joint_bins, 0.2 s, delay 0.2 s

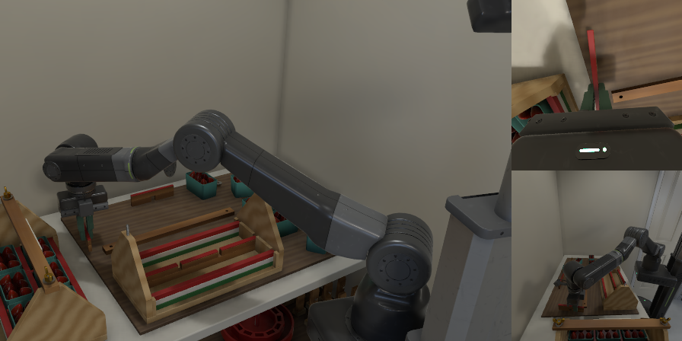R joints -55 75 27 0 78 46, 541 577 50, 0 0 -100, 16 -99 0, 7. Torso joints 455. Base. Camera -676 552 834, 85 -29 -45, -29 -95 5

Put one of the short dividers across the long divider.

126 105 167 128 112 126 0 128 128 128 128
